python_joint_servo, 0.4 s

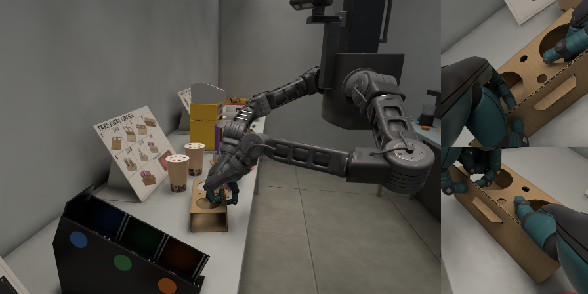R joints 67 -3 -89 70 -122 50 -124, 490 243 789, -29 25 -92, 85 50 -13, 0, tips 54 105 72, 21 103 125, 0 88 123, -12 105 119. L joints 9 65 -18 113 49 -61 27, 513 376 812, -4 0 -100, -100 8 4, 6, tips 17 -26 107, 20 -51 107, 7 -43 66, -10 -41 58. Torso joints 271. Camera 515 1173 1246, 0 -96 -30, -100 0 0
right.servo_j([1.177, -0.057, -1.550, 1.217, -2.123, 0.880, -2.171])
right.gripper.move(0.000)
right.move_thumb(0.054, 0.105, 0.072)
right.move_index(0.021, 0.103, 0.125)
right.move_middle(0.000, 0.088, 0.123)
right.move_ring(-0.012, 0.105, 0.119)
left.servo_j([0.160, 1.133, -0.307, 1.970, 0.859, -1.071, 0.474])
left.gripper.move(0.006)
left.move_thumb(0.017, -0.026, 0.107)
left.move_index(0.020, -0.051, 0.107)
left.move_middle(0.007, -0.043, 0.066)
left.move_ring(-0.010, -0.041, 0.058)
torso.move(0.271)

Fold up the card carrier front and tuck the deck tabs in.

right.servo_j([1.158, -0.059, -1.547, 1.192, -2.069, 0.887, -2.206])
right.move_thumb(0.055, 0.105, 0.073)
right.move_middle(0.000, 0.089, 0.122)
right.move_ring(-0.013, 0.097, 0.124)
left.servo_j([0.150, 1.135, -0.306, 1.977, 0.854, -1.065, 0.480])
left.gripper.move(0.000)
left.move_thumb(0.017, -0.031, 0.104)
left.move_index(0.021, -0.043, 0.102)
left.move_middle(0.007, -0.044, 0.063)
left.move_ring(-0.010, -0.042, 0.056)
torso.move(0.270)
